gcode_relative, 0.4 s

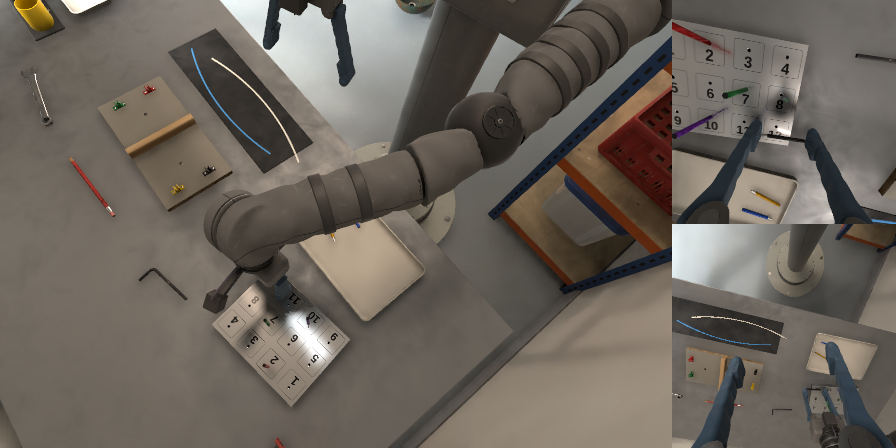R 399 -115 260, 0 0 -100, -14 99 0, 124. L 680 7 32, 0 0 -100, -9 -100 0, 68. Camera 768 188 760, -32 -18 -93, -60 80 5

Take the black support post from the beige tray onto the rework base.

T2 G91 G1 X0.1 Y0.0 Z0.0 A0.0 B0.0 C0.0 S82.2
